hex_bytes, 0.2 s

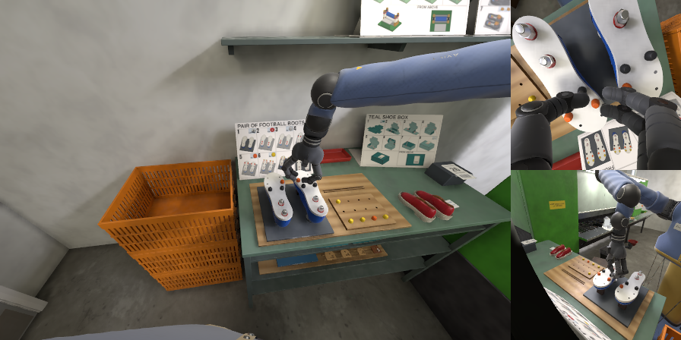R 178 481 521, -7 100 3, -91 -8 40, 18, tips 0 -22 162, 15 19 160, -15 18 160. Base. Camera 639, 0 64 77, 100 0 0

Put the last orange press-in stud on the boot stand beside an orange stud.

7AE5AB7E48247F381CE4C800800800800800800800800800800800800
